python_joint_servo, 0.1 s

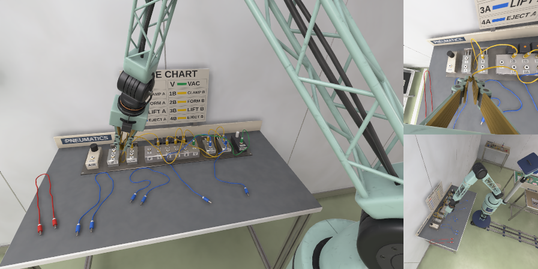R joints 52 40 114 68 0 -23, 551 -664 167, 27 -34 -90, -95 7 -31, 12. Torso joints 237. Base. Camera 434 107 721, -23 -80 -56, -97 25 5
arm.servo_j([0.905, 0.697, 1.994, 1.187, 0.000, -0.394])
arm.gripper.move(0.012)
torso.move(0.237)
base.move(0.000, 0.000, 0.000)

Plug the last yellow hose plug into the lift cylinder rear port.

arm.servo_j([0.846, 0.737, 1.916, 1.351, -0.179, -0.575])
arm.gripper.move(0.001)
